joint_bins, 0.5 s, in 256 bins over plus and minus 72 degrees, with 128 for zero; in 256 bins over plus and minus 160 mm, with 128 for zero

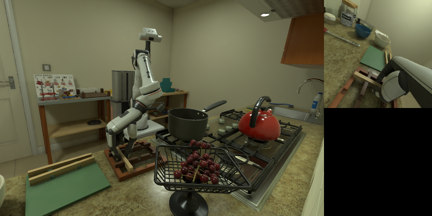R joints 26 12 104 -63 65 83, 528 -372 944, 10 -6 -99, -19 -98 4, 0, tips 21 52 176, 23 79 178, 9 64 90, -15 60 80, -31 59 72. Torso joints 417. Base. Camera 1023 -616 1296, -72 64 -26, 65 75 6

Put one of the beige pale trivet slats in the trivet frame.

128 130 127 127 130 126 0 128 128 128 128 128 128 128 128 128 128 128 128 128 128 128 128 128 128 128
